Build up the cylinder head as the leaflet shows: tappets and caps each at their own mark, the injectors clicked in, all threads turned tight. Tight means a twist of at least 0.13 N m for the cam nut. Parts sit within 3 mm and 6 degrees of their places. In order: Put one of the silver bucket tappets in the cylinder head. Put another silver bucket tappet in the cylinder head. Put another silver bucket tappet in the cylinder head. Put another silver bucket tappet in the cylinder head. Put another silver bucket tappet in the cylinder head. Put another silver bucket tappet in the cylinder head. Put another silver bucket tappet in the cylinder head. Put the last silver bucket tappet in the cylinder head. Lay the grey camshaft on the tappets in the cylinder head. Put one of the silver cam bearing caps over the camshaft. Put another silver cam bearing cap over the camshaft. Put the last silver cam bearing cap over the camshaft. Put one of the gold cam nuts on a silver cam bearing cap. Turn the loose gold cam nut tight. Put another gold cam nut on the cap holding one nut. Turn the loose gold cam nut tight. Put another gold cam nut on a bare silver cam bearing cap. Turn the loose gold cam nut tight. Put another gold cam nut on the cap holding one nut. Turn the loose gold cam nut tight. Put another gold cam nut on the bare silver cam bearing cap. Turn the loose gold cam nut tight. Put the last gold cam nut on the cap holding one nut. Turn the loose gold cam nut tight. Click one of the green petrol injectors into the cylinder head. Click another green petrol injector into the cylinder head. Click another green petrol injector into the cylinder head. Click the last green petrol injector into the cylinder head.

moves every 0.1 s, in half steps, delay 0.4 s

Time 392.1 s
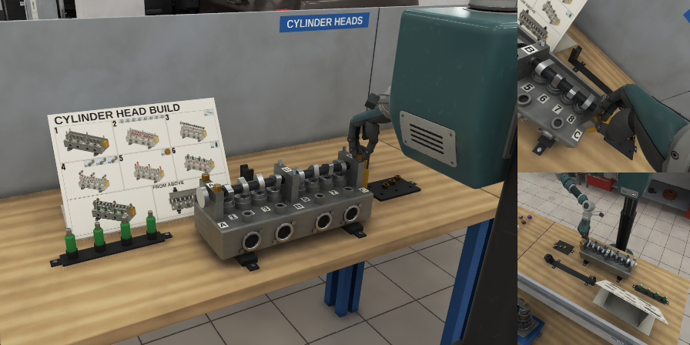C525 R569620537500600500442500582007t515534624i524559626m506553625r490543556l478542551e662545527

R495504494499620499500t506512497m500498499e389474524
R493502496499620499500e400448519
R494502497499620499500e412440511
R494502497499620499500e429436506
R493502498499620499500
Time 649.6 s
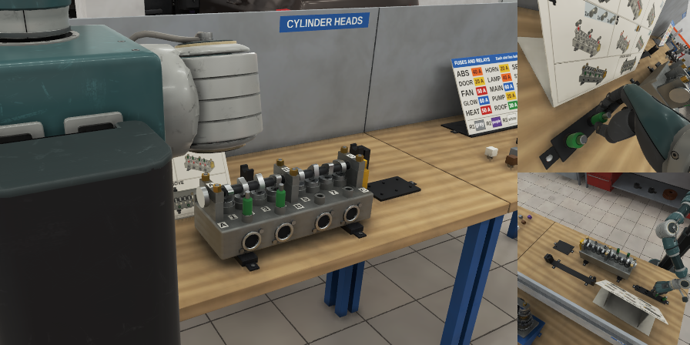C525 R417651487500600500556500583013t516532624i524561625m506560625r491540564l479540557e472559454

R500412497t501513496i498494498r499500497l500501498
R500394497500502500500i498493498m499493497r499501498l500501498
R501384499500504500500l500501498
R509382497500506500500t501514496r500501499
R523384501500508500500t501516495i499492497m500493497r500501499l500501499
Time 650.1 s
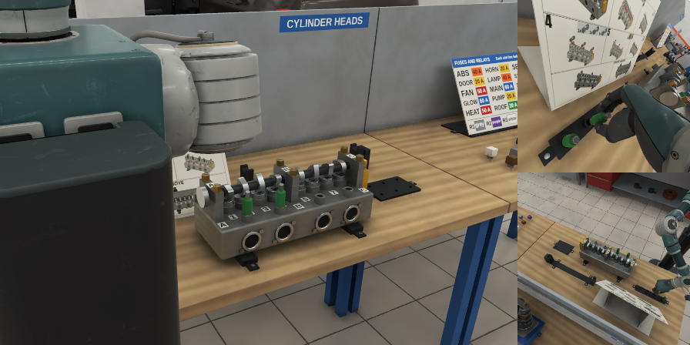C525 R417643487500600500556500583013t515532624i524560625m507560625r491540560l479540554e475553456

R549400506500510500500
R577422513500510500500r500501499
R600450516500510500500r500501499
R611476519499510499500
R615492521499510499500
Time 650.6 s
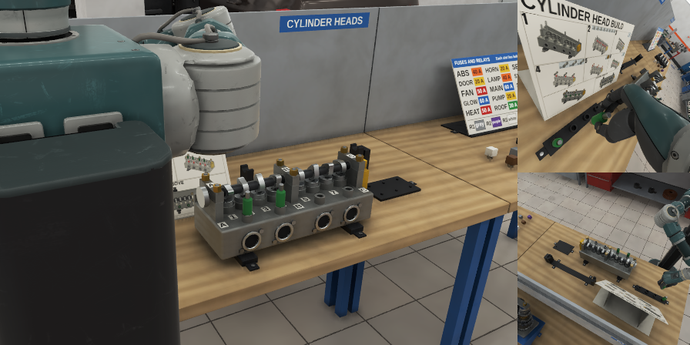C525 R419614487500600500559500580013t515532624i524560625m506560625r490541557l478542551e482538458

R615498521500510500500
R615500521501510499500
R617500520501510499500e590498471
R617500520501510499500
R614498520500510500500
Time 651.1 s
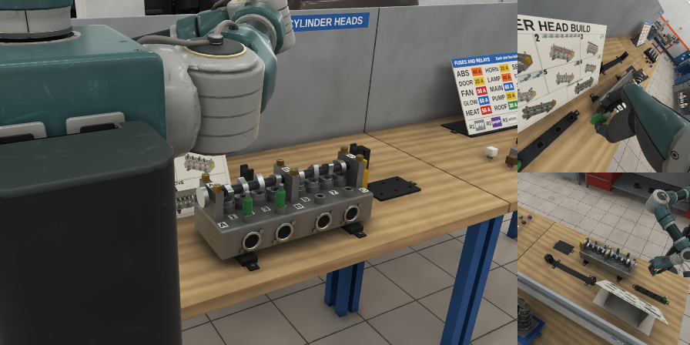C525 R444602492500600500566500575013t515532624i524560625m506560625r490542556l478542551e505531457

R614500520499512499500
R615500521501512499500
R617500520501510499500
R617498520501510499500
R617498520500510500500
